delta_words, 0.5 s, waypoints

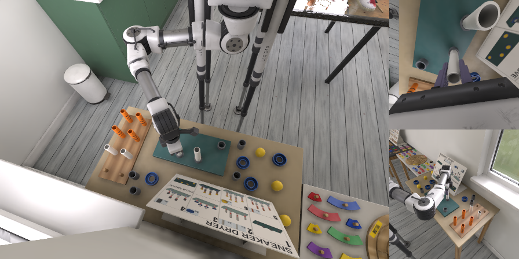R -117 692 252, -1 100 0, 33 0 -95, 24. Base. Camera 815, -5 90 43, 100 6 0

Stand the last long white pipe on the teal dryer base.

R right 0 tipaway 0 open 23 B500500500
